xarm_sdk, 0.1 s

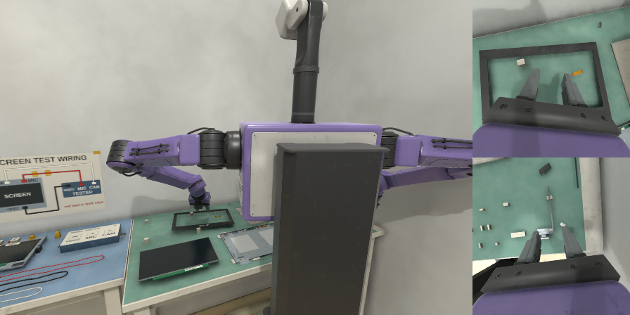R 362 -401 75, 40 16 -90, 37 -93 0, 44. L 490 320 56, 56 -8 -82, -12 -99 1, 44. Base. Camera -531 214 538, 98 -6 -21, -6 -100 1
right.set_servo_cartesian([362.4, -401.0, 75.3, -179.9, -25.3, 21.5])
right.set_gripper_position(395)
left.set_servo_cartesian([490.4, 320.3, 55.8, 179.0, -34.4, -6.6])
left.set_gripper_position(400)
base.move(0.0, 0.0, 0.0)

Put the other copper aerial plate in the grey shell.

right.set_servo_cartesian([362.4, -401.1, 75.2, -179.9, -25.3, 21.5])
left.set_servo_cartesian([497.2, 303.7, 53.9, 179.6, -31.2, 4.4])
